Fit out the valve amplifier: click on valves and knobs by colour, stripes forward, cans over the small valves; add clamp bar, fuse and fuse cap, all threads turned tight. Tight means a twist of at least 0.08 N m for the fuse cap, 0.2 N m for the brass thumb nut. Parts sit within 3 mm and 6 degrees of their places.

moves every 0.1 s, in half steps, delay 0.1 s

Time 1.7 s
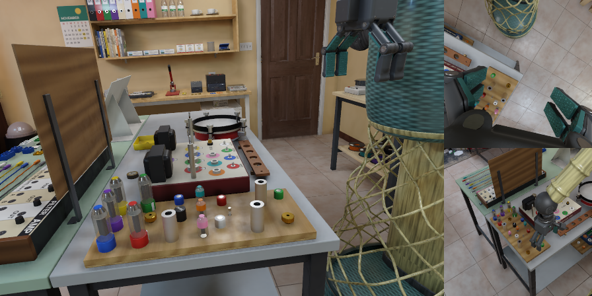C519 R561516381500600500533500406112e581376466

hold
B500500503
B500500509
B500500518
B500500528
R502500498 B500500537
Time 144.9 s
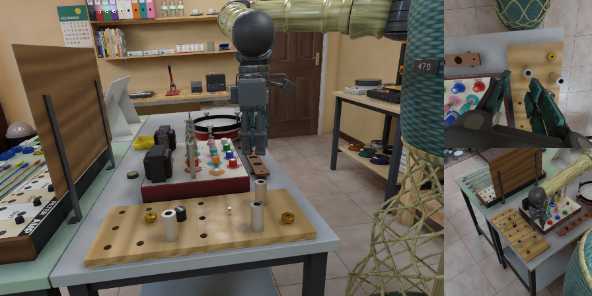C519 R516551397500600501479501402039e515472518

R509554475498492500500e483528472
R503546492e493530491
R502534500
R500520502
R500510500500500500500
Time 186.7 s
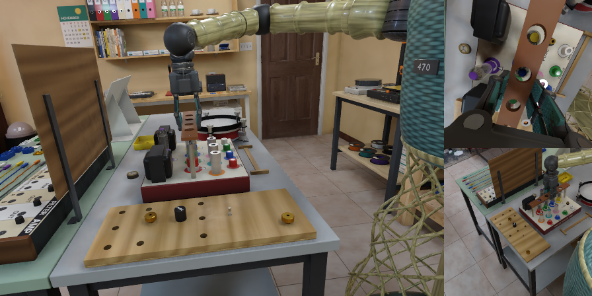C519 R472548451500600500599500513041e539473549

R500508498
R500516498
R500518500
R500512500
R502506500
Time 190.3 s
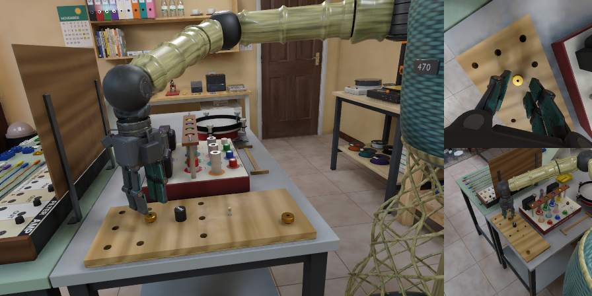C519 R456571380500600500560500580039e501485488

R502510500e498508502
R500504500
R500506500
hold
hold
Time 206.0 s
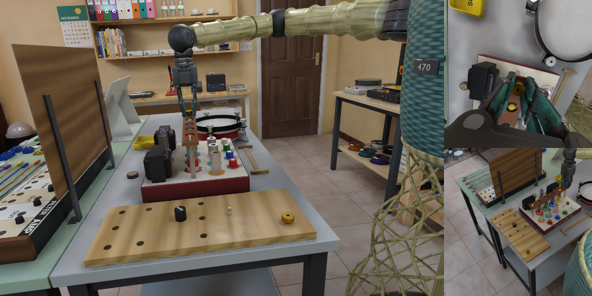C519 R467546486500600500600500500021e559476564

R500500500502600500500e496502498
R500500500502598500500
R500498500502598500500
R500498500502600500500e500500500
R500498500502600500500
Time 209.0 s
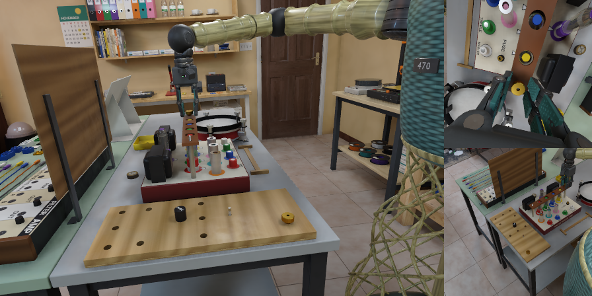C519 R467546486500600500402500481033e559475564

R500498498500400500500e500500500
R500498498500402500500
R500498500500402498500
R500498500498400498500e500502500
R500500498498400500500
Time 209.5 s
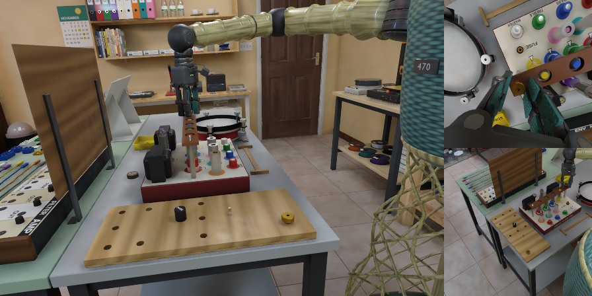C519 R467545486500600500457500410033e559475564

R502500498500400500500e502508502
R502498498500400500500
R500500498500402500500
R500498498500402500500e500500500
R500498498498400500500
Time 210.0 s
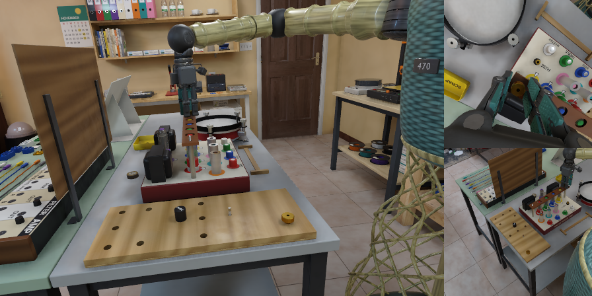C519 R467546486500600500548500412033e559476564

R500500500498400500500
R500498500500400500500e500504500
R500498498500400500500
R502500498500402500500
R500498498500402500500e500500500
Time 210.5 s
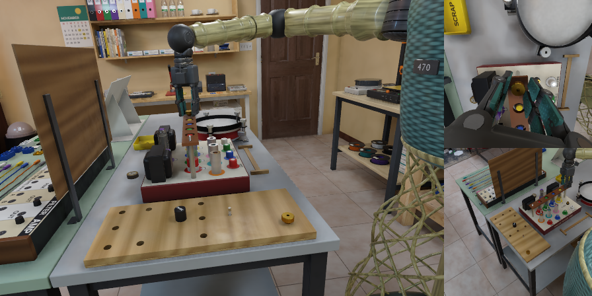C519 R467546486500600500599500488033e559476564

R500498498500400500500
R500500500498400500500e500502500
R500500500498400500500
R502500498500400500500e502506502
R502498498500400500500
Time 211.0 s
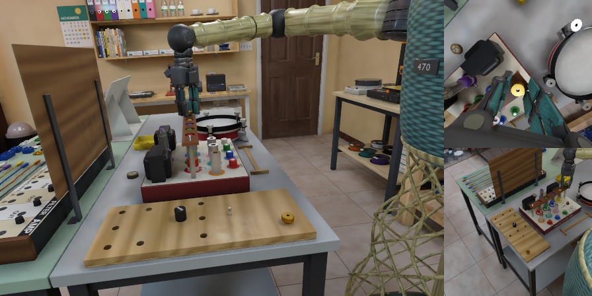C519 R467546487500600500568500573033e559476564

R500500498500402498500
R500498498500400500500e500502500
R500498498498402500500
R502500500498432500500
R500498500500470500500
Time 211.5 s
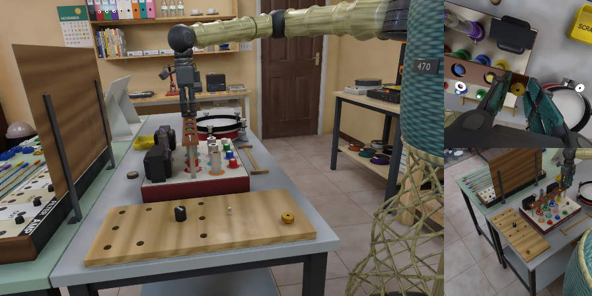C519 R467546486500600500481500598033e559477564

R500498498
R500498498500500500483
hold
hold
hold
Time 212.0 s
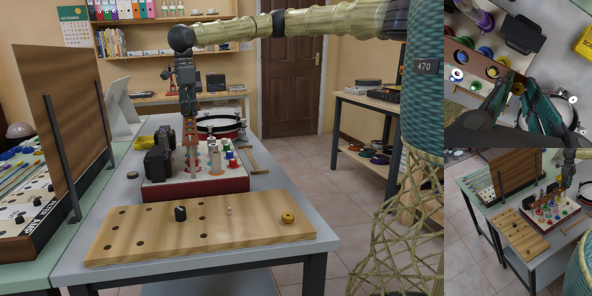C519 R467545486500600500468500595022e559476564

R500500500500502500500
R500500500502530500493e500502500
R500500500502570500504
R500500500502594500500e500500500
R500500500502600500500
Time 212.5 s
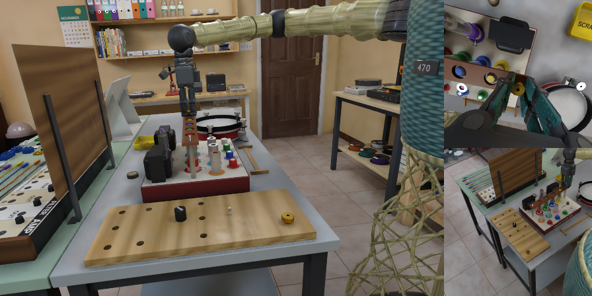C519 R467546486500600500502500600022e559476564

R500500500502600500500e502502502
R500500500502600500500
R500500500502600500500e500498500
R500500500502600500500
R500498500502600500500e500502500
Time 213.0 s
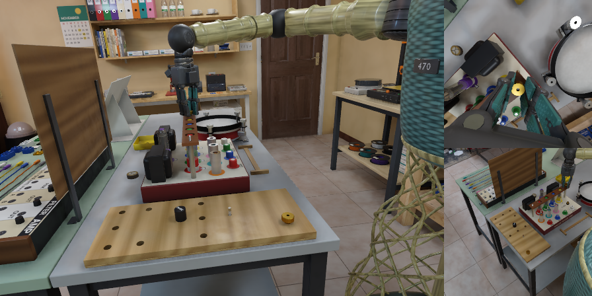C519 R467546486500600499582501557022e559476564

R500498500502600498500
R500498500502600498500
R500498500502600500500e496500498
R500498500502598500500
R500498500502600500500
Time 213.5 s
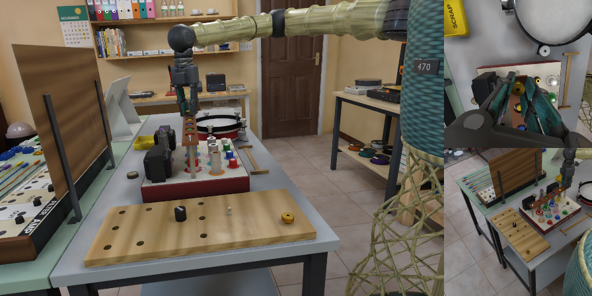C519 R467546486500600500594500467022e559476564

R500498500502600500500e500500500
R500498500502600500500
R500498500502600500500
R500498500502600500500e500500500
R500498500502598500500
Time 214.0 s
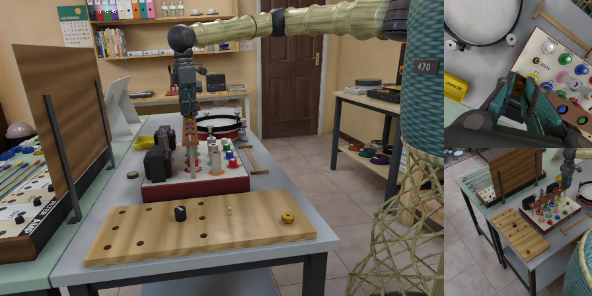C519 R467546486500600499528499404022e559475564

R500498500502598500500
R500498500502600500500e500498500
R500498500504600500500
R500498500502600500500e496502498
R500498500502600500500
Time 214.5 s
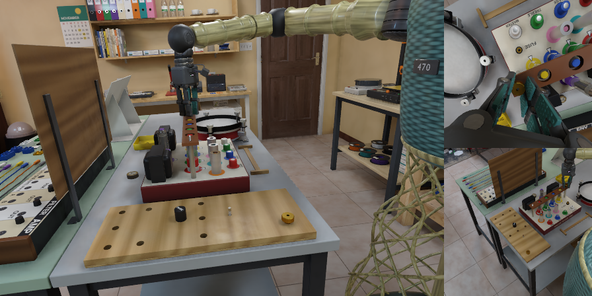C519 R467546486500600500439499421022e559475564

R500498500502600500500
R500498500502598500500e500500500
R500498500502600500500
R500498500502600500500
R500498500502590500500e496500498
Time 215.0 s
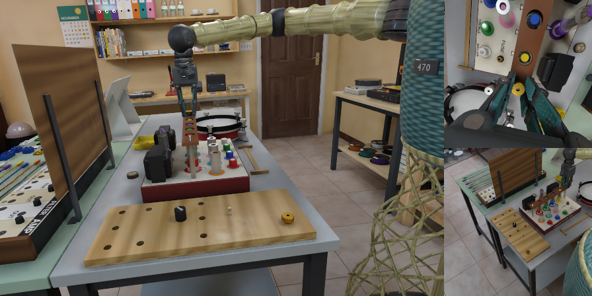C519 R467546486500600500400500503022e559475564

R500498500500554500500
R500498500500518500500
hold
hold
R500498500500498500511
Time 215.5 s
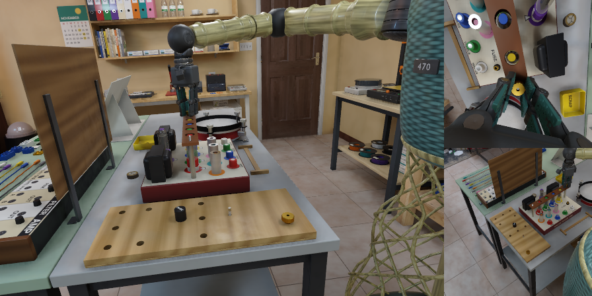C519 R467546486500600500407500536022e559475564

hold
hold
hold
R500498498500490500500
R500498498500454500500
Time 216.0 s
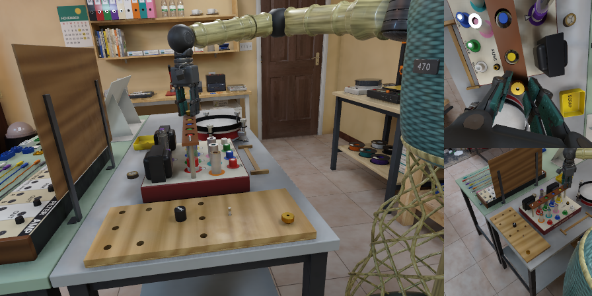C519 R467546487500600500406500535033e559475564

R502500498500418500500
R502500498500404500500e500502500
R500498498500402500500
R500498498500400500500e502506502
R500498498498400500500
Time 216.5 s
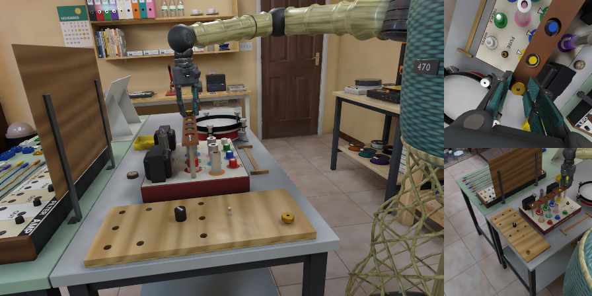C519 R467546486500600500409500458033e559475564

R500500500498400498500
R500500500500400500500e500502500
R500500498500402500500
R502500498500400500500e500504500
R500496498500400500500
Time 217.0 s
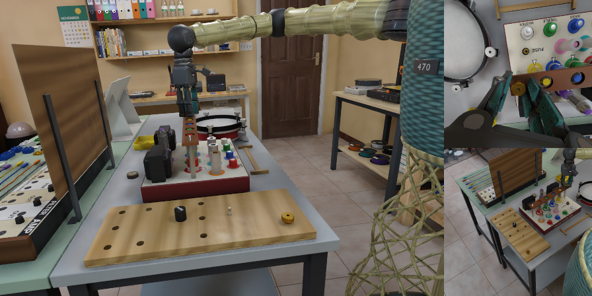C519 R467546486500600500481500402033e559476564

R500498498500400500500
R500498498498400500500e500502500
R502500498500400500500
R502500500500402500500e500504500
R500498500500402500500
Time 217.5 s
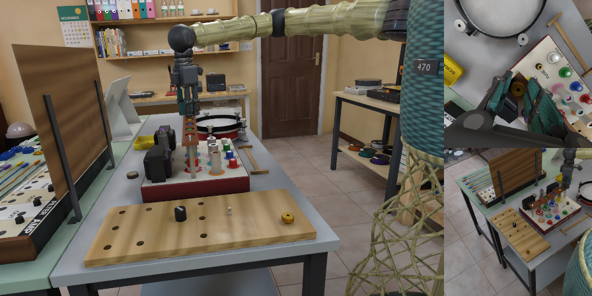C519 R467546486500600500568500427033e559476564

R500500498500402500500e500502500
R500498498500400500500
R500498498498400498500e498506500
R500498498498400498500
R500502500500400500500
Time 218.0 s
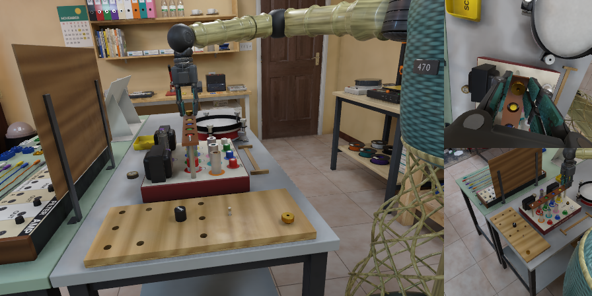C519 R467545486501600500599500512033e559476564

R500500498500400502500e500504500
R502498498498400500500
R502498500498400500500
R500498500500402500500e500502500
R500498498500402500500
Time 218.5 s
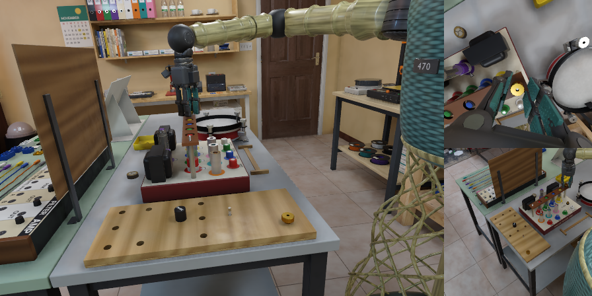C519 R467545487500600500548500588033e559476564

R500500498500400500500
R500498498500402500500e500500500
R502498498500424500500
R500500498500462500500
hold
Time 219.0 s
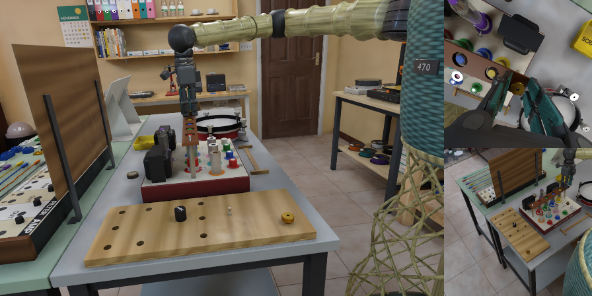C519 R467545486500600500469500595033e559477564

hold
R502498498500502500484
hold
hold
hold
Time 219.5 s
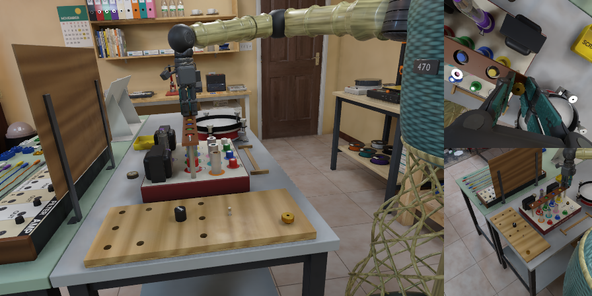C519 R467546486500600500468500595023e559476564

R500500500500522500500
R500500500500562500493e500502500
R500500500500590500500
R500498500502600500504e500500500
R500498500502600500500
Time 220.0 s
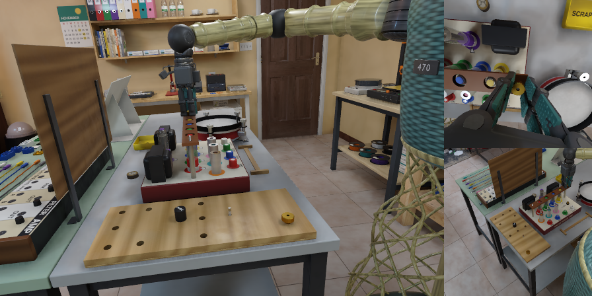C519 R467546486500600500517500599022e559476564

R500498500502600500500e496502498
R500498500502598500500
R500498500502600500500
R500498500502600500500e500498500
R500498500502600500500
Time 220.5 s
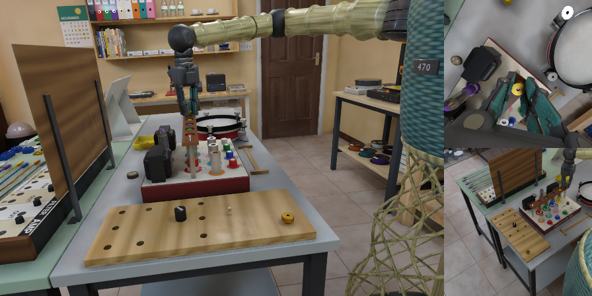C519 R467546486500600499590500543022e559476564

R500498500502598500500e496502498
R500498500502598500500
R500498500502600500500
R500498500502600500500e500498500
R500498500502600500500
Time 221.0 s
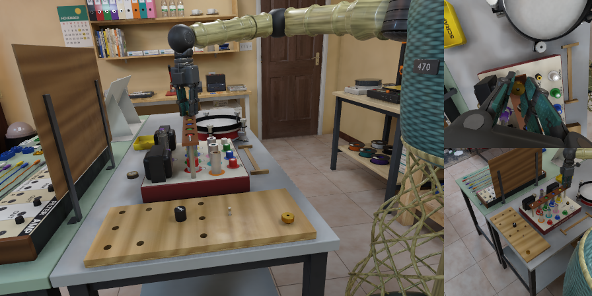C519 R467546486500600500588500453022e559476564

R500498500502600500500e496502498
R500498500502600500500
R500498500502600500500
R500498500502600500500e500500500
R500498500502600500500
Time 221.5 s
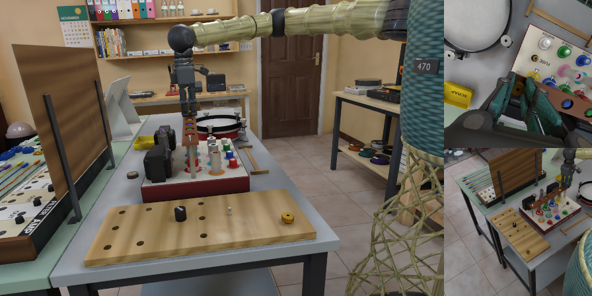C519 R467546486500600500514500401022e559475564

R500498500502600500500
R500498500502600500500e500498500
R500498500502598500500
R500498500502600500500e496502498
R500498500502600500500
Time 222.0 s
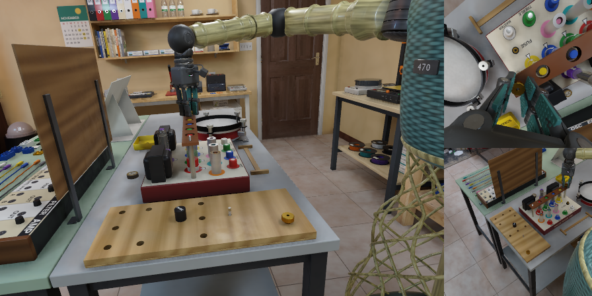C519 R467546486500600499428500431022e559475564

R500498500502600500500
R500498500502600500500e500500500
R500498500502600500500
R500496500502594500500
R500496500502562500500
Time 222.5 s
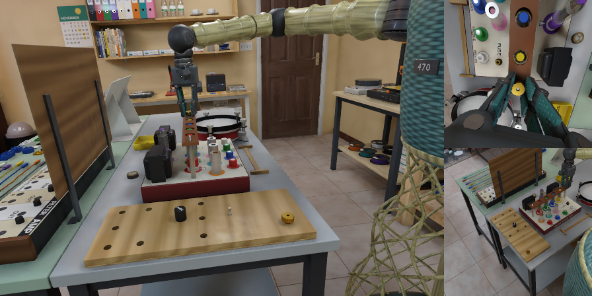C519 R467546486500600500402500518022e559475564

hold
hold
R500496500500500500500
hold
R500496500500500500511
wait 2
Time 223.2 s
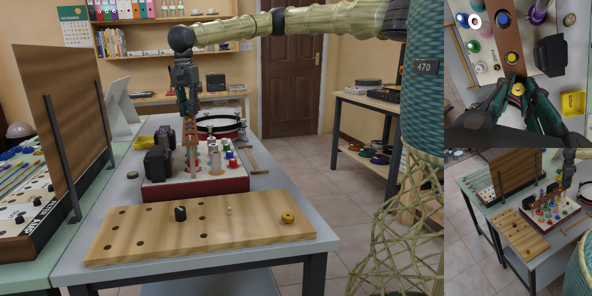C519 R467546486500600500407500536022e559475564

hold
R500500498500494500500e502508502
R500500498500460500500e502508502
R500500498500422500500
R500500498500402500500
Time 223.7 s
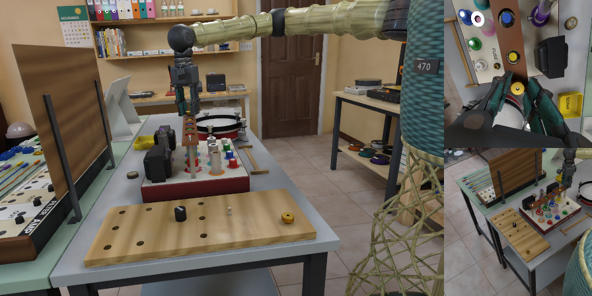C519 R467546487500600500403500525033e559475564

R502498498500398500500e500504500
R502498498500400500500
R500500500500400500500
R500498500500398500500e500500500
R500498498500398498500
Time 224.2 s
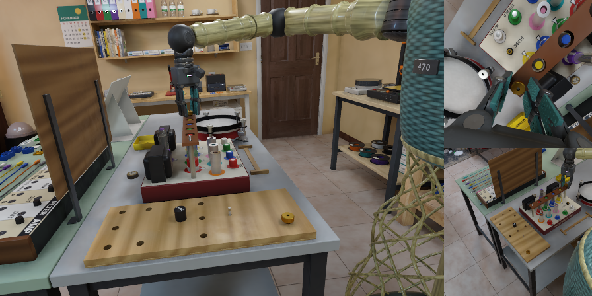C519 R467546487500600500423500436033e559475564

R500500498498400498500e502504502
R500500498498400500500
R502500500500398500500e500504500
R500498498500398500500
R500498498500398500500
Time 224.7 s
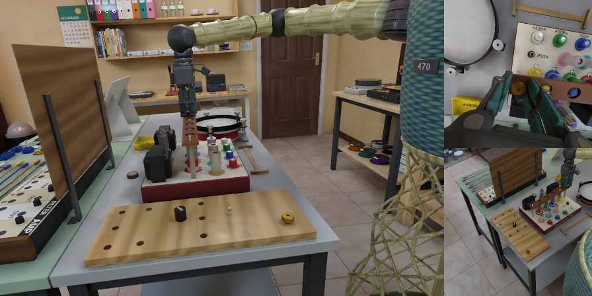C519 R467546487500600500508500400033e559476564

R500498498498400500500e500502500
R502498498498400500500
R502500500500398500500e500502500
R500498498500398500500
R500500498500398500500e500502500
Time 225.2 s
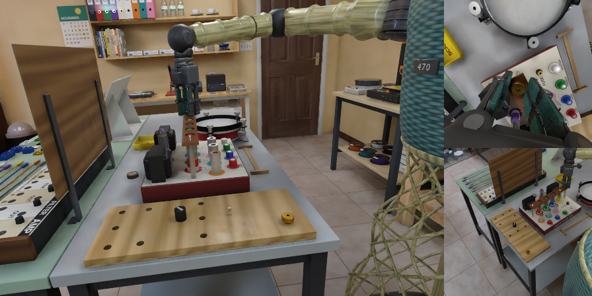C519 R467546487500600500586500449033e559476564

R500498498500400500500
R500498500500400500500e502506502
R500498498498400500500
R502502498498398498500
R500500498500400500500e500504500
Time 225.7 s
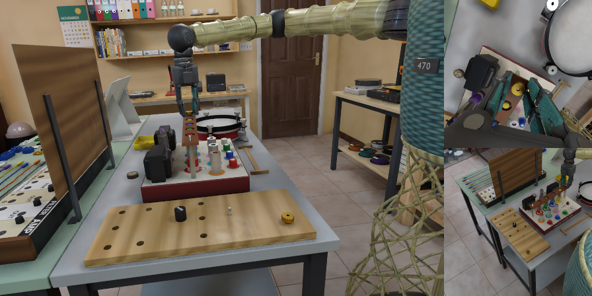C519 R467545486500600500591500542033e559476564

R500498498500398500500
R502498500500400500500
R500498500498400500500e500502500
R500500498498400500500
R500500498500426500500
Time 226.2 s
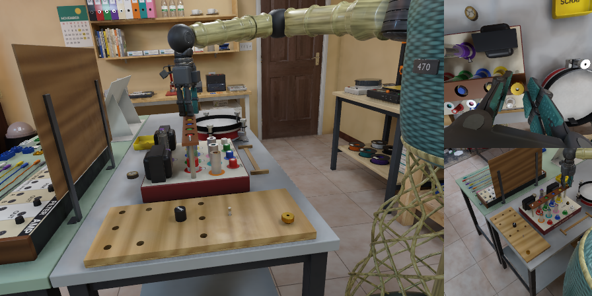C519 R467545486500600500518500598033e559477564

R500498498500468500500
R500498498500492500500
R500498500500500500484
hold
hold
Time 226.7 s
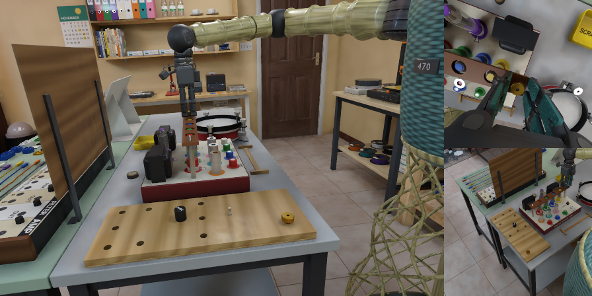C519 R467545486500600500484500599028e559476564

R500500500
hold
R500500500500526500494e500504500
R500500500502568500500
R500500500502596500500e500500500
R500500500502604500500
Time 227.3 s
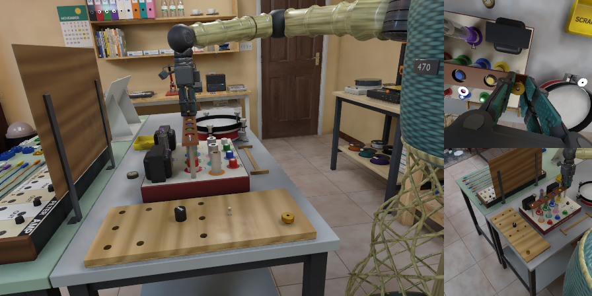C519 R467545486500600500509500600021e559476564

R500500500502604500500e500500500
R500500500502604500500
R500500500502604500500e496502498
R500500500504604500500
R500500500504602500500e496500498
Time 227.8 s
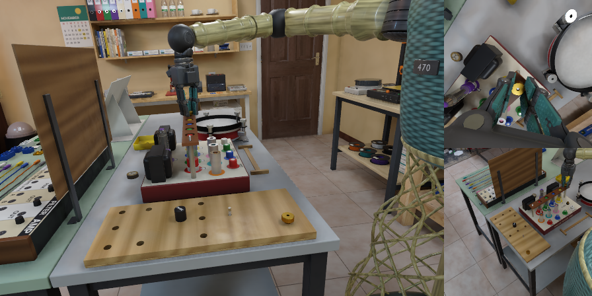C519 R467546486500600499588501548021e559476564

R500500500502602498500
R500498500502604500500e500498500
R500498500502604500500
R500498500502604500500e496502498
R500498500502602500500
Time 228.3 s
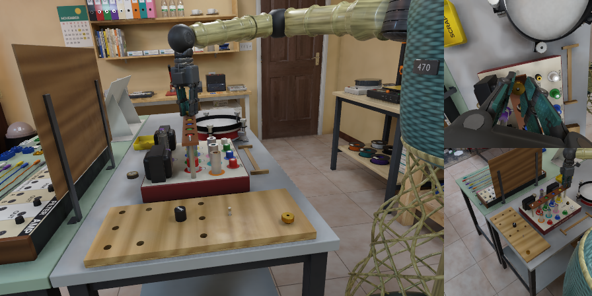C519 R467546486500600500589500454021e559476564

R500498500502602500500
R500498500502602500500e500498500
R500498500502604500500
R500498500502604500500e500500500
R500498500502604500500
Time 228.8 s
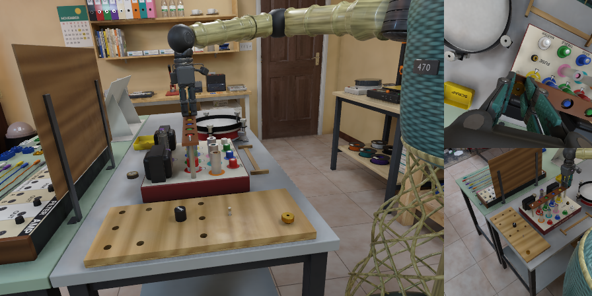C519 R467546486500600500512500401021e559476564

R500498500502604500500e500498500
R500498500502604500500
R500498500502604500500e500498500
R500498500502606500500
R500498500502606500500e500500500
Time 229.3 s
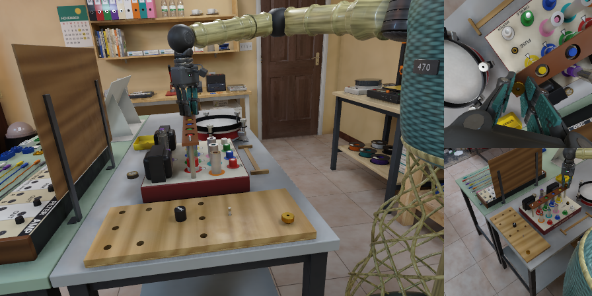C519 R467546486500600500425500434022e559475564

R500498500502606500504
R500500500502588500500
R500500500500544500500e500502500
hold
R500500500500502500504
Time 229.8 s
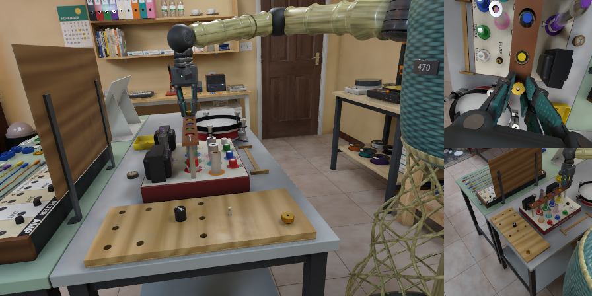C519 R467546486500600500400500506021e559475564

hold
hold
hold
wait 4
R500498500502522500500
R500498500502540500500
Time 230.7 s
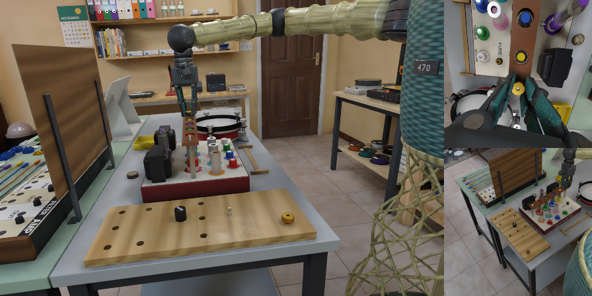C519 R467546486500600500400500509021e559475564

R500500500500530500500
hold
hold
hold
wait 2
R500500500500502500512
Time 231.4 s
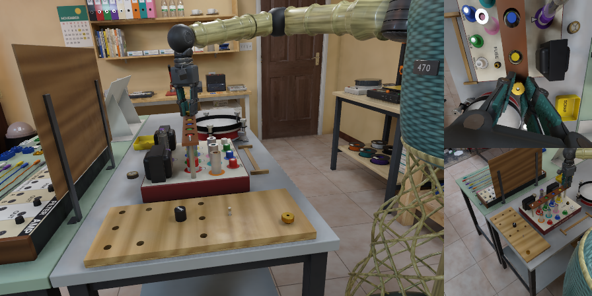C519 R467546486500600500403500525021e559475564

R500500500500500500500
hold
hold
hold
hold
hold
